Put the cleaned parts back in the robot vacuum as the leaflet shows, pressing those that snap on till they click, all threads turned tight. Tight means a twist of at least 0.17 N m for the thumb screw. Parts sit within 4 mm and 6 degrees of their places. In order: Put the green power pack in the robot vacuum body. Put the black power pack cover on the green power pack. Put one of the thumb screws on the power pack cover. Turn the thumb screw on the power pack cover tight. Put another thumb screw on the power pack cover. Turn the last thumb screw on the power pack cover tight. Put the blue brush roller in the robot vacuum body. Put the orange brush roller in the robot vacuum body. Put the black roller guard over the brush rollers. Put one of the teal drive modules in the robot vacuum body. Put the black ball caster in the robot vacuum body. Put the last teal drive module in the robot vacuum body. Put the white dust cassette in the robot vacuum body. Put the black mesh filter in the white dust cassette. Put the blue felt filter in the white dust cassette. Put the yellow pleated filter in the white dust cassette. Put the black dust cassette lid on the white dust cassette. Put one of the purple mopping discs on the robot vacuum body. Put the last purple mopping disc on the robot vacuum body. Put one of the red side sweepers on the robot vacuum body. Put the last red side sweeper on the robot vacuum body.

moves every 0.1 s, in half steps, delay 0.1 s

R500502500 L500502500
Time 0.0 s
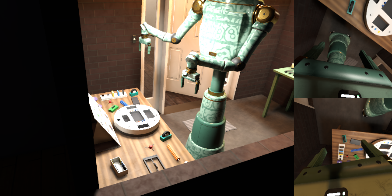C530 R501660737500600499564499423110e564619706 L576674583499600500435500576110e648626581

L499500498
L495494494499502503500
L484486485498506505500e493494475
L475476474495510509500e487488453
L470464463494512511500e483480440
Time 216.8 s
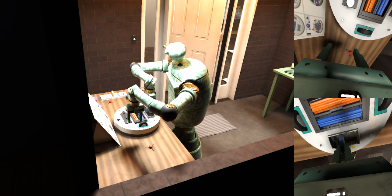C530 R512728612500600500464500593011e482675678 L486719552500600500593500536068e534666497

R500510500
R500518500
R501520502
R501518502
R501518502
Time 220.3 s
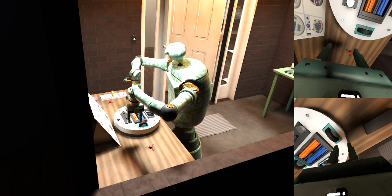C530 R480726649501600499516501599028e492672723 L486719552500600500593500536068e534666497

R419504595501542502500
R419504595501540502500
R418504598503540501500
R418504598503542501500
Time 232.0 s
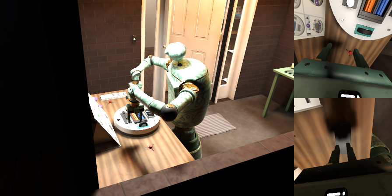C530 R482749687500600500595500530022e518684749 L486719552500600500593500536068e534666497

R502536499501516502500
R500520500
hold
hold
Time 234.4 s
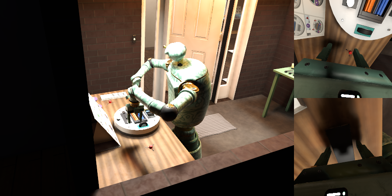C530 R483760687500600500597500523058e518689748 L486719552500600500593500536068e534666497

R500500500500500500490
R500500500500500500490
R500502500500500500490
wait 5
R500486500
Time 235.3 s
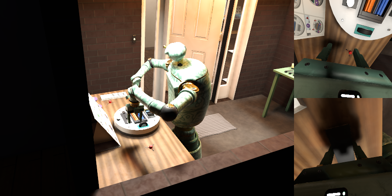C530 R483760687500600500597500523057e518689748 L486719552500600500593500536068e534666497

R500470500
R502454499
R502440499
R502422499500498500500
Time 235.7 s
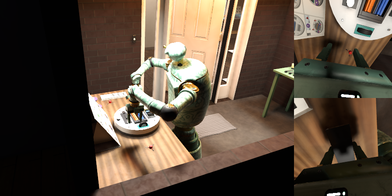C530 R483750687500600500597500523057e518685749 L486719552500600500593500536068e534666497

R502410495500496500500
R510404473499496498500e482464495
R522410448499496498500e460466477
R532436417500494500500
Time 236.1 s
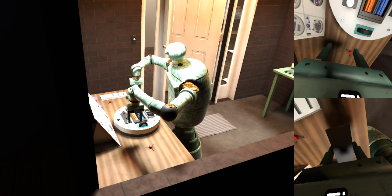C530 R485730681499600500597501526057e514678748 L486719552500600500593500536068e534666497

R540468393
R544488382499496498500
R546496381499494498500
R548500380
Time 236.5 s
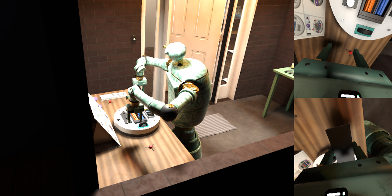C530 R494725658500600501596500530057e497679730 L486719552500600500593500536068e534666497

R549500378499496498500
R547500379497496499500
R546500381497496499500
R544504387497496499500
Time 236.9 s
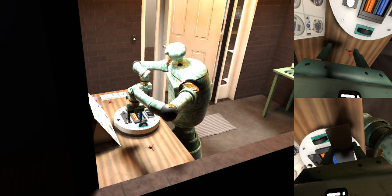C530 R504724633500600501595500532057e484682701 L486719552500600500593500536068e534666497

R542510396497496499500
R534522416498496501500
R524532438498496501500
R514534465
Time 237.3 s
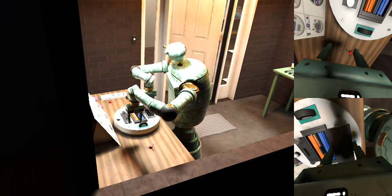C530 R511728615500600501594500535057e483685681 L486719552500600500593500536068e534666497

R507532486
R501522497
hold
R501504502500498500500
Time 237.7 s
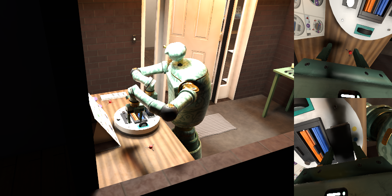C530 R511732613500600500594500535057e484688679 L486719552500600500593500536068e534666497

R503502501
R502502499500500500500
hold
hold
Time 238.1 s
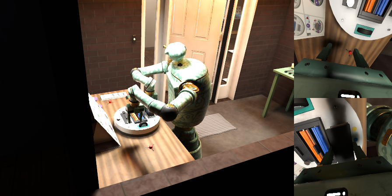C530 R512732613500600500593500536057e484688679 L486719552500600500593500536068e534666497

hold
R504508500497500508500
R507514501494500516500
R507516501494500516500
R503516501496500511500
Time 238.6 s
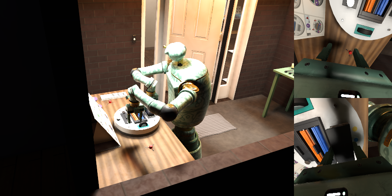C530 R512734613493600497593508536057e484688679 L486719552500600500593500536068e534666497

R496512497498498505500
R492506497
R493504499502500495500
R497504499504502489500
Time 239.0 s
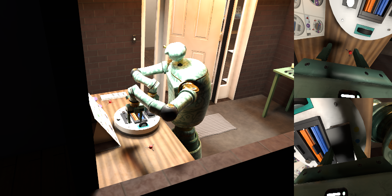C530 R511736613490599496593511536057e484688679 L486719552500600500593500536068e534666497

R500508500505500487500
R502510499505500487500
R503510501504500489500
R504510503
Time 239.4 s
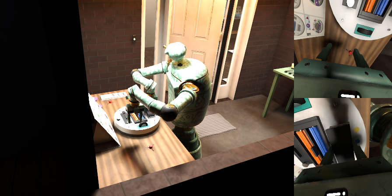C530 R511737612499600500593501536057e484691679 L486719552500600500593500536068e534666497

R504512503
R502512499
R502510499
hold
